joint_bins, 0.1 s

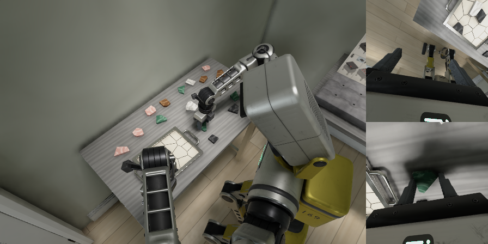R joints 91 55 -114 112 81 -68 73, 389 -239 821, 0 -1 -100, -24 -97 1, 51. L joints -27 131 46 121 -54 81 -126, 340 218 1081, 0 0 -100, 0 -100 0, 110. Torso joints 392. Base. Camera 179 394 1766, 26 -51 -82, -89 -46 0

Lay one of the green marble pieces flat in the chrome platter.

132 130 130 131 131 123 128 96 128 128 128 128 128 128 128 255 128 128 128 128
